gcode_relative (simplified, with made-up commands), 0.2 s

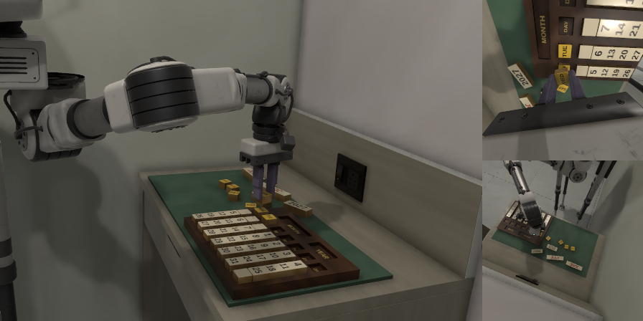R 664 -75 81, 0 0 -100, -96 -27 0, 24. Camera 240 -971 437, 36 89 -28, 93 -36 5

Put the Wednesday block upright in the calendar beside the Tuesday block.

G91 G1 X-1.4 Y-41.9 Z-3.6 A0.4 B0.0 C-8.2 S15.2
